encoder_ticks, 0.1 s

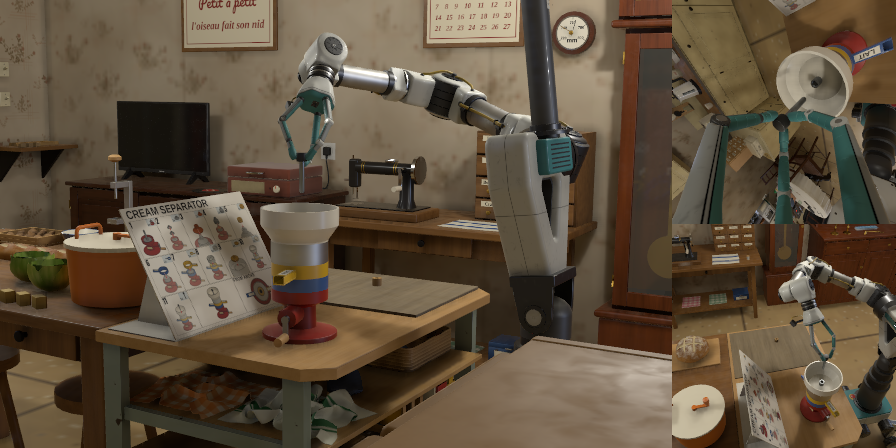R joints 117 26 -92 86 -41 71 9, 488 149 377, -21 63 -75, -70 -63 -33, 18, tips 0 -17 199, 10 6 199, -14 8 199. Torso joints 254. Base. Camera -629 1770 526, 53 -83 -14, -84 -54 1
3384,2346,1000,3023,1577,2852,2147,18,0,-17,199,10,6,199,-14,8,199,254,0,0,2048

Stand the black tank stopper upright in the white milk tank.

3371,2338,996,3033,1567,2828,2151,3,-1,-5,195,-2,-2,194,1,-5,193,254,0,0,2048
